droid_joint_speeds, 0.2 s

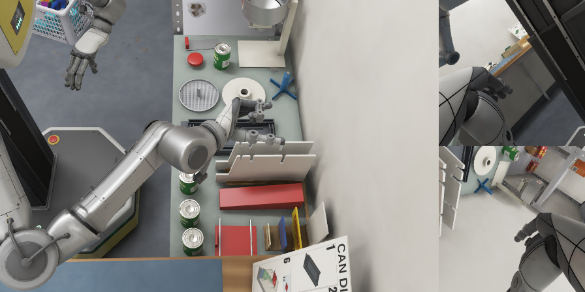R joints 21 58 -31 121 40 -26 -74, 686 -252 358, 99 3 -16, -7 97 -25, 74, tips 9 -10 133, 17 112 134, 6 47 80, -11 43 71. L joints -12 44 -40 135 83 -68 -72, 173 88 89, -19 -41 -89, 36 82 -45, 104, tips 9 10 133, 25 -112 135, 7 -113 135, -11 -113 131. Torso joints 819. Base. Camera 508 -772 1188, 6 49 -87, 100 -3 5

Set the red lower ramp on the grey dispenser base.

[-0.05, -0.18, 0.21, 0.12, 1.07, -0.89, 0.18, 0.29, 0.000, 0.000, 0.000, 0.000, 0.000, 0.000, 0.000, 0.000, 0.000, 0.000, 0.000, 0.000, 0.00, 0.00, 0.00, 0.02, 0.00, 0.00, 0.02, 0.00, 0.000, 0.000, 0.000, 0.000, 0.000, 0.000, 0.000, 0.000, 0.000, 0.000, 0.000, 0.000, -0.006, 0.000, 0.000, 0.00]
